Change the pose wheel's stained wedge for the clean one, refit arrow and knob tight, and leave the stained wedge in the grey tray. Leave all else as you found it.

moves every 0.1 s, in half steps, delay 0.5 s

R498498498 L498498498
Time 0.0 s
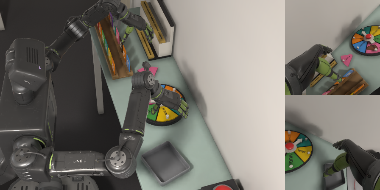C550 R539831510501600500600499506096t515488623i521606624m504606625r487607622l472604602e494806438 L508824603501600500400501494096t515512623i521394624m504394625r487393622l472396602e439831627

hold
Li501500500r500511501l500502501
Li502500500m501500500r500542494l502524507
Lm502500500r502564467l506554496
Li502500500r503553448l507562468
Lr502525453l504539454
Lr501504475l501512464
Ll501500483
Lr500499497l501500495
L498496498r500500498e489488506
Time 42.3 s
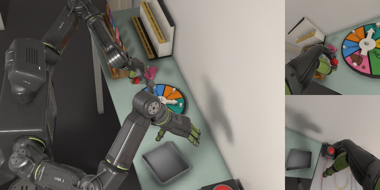C550 R539792452501600500600499506096t515488623i521606624m504606625r487607622l472604602e477791404 L507856574500600500429500429021t515471624i524435625m506435625r490457556l478458551e448788616

L498498500
hold
hold
hold
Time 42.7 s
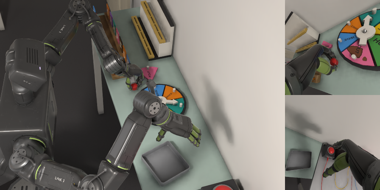C550 R539793452501600500600499506096t515488623i521606624m504606625r487607622l472604602e477791404 L505866575500600500424500434021t515471624i524435625m506435625r490457556l478458551e447799621

hold
L498496498
hold
hold
L498498498
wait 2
L498506500
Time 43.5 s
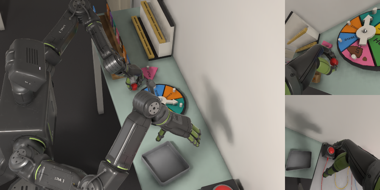C550 R539792452501600500600499506096t515488623i521606624m504606625r487607622l472604602e477791404 L505866575500600500425500434021t515471624i524435625m506435625r490457556l478458551e447799621

L498512500t502483495i498509498m500507498
L498508500t501494498i499503499m500502499
L498502500t500501500i500499500m500499500
Lt500503500i500497500m500497500
Lt500505500i500495500m500495500
Lt500508500i500492500m500492500r500502503l501501504
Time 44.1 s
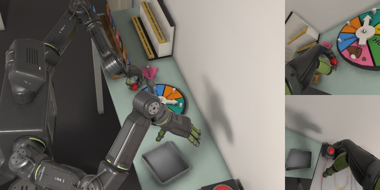C550 R539792452501600500600499506096t515488623i521606624m504606625r487607622l472604602e477791404 L505867574500600500425500434021t515471624i524435625m506435625r490457556l478458551e447799621

Lt500506500i500494500m500495500r500501503l500501503
Lt500503500i500497500r500502506l501502506
Lr500501504l500501503
Ll500500503
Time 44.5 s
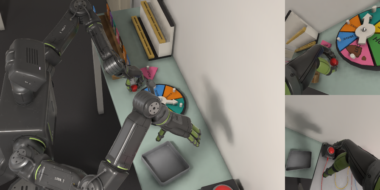C550 R539792452501600500600499506096t515488623i521606624m504606625r487607622l472604602e477791404 L505868574500600500425500434026t515474624i524433626m506433625r490457556l478458551e447800621

L498496500r500500502l500500502
Lr500500502
L498496500r500500502l501500502
Lr500500502
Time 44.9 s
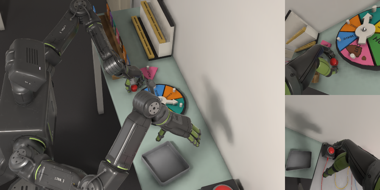C550 R539792452501600500600499506096t515488623i521606624m504606625r487607622l472604602e477791404 L505868574500600500425500434039t514480624i524426626m506426625r490458560l478460554e447800621

Ll501500501
hold
Lr500501501
L500494500
L500478498
